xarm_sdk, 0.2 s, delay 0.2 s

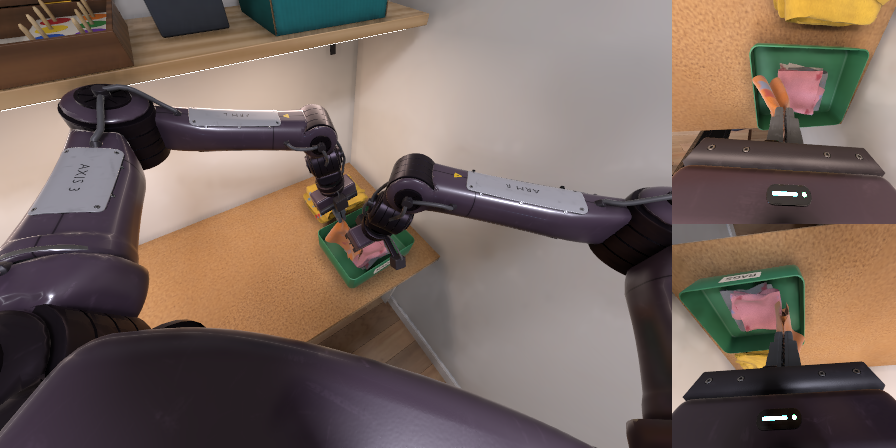R 448 35 210, 22 22 -95, -71 71 0, 2. L 518 109 210, 5 -19 -98, 70 -70 17, 3. Base. Camera 128 20 729, 57 15 -81, 26 -97 0
right.set_servo_cartesian([447.9, 35.4, 210.4, 179.9, 17.9, -134.9])
right.set_gripper_position(13)
left.set_servo_cartesian([518.0, 109.5, 210.2, 170.3, 5.8, 44.1])
left.set_gripper_position(20)
base.move(0.0, 0.0, 0.0)

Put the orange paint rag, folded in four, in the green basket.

right.set_servo_cartesian([455.6, 46.6, 186.2, 179.8, 18.0, -135.1])
right.set_gripper_position(0)
left.set_servo_cartesian([525.8, 121.2, 185.5, 170.7, 5.6, 44.2])
left.set_gripper_position(0)
base.move(-0.2, 0.1, 0.0)
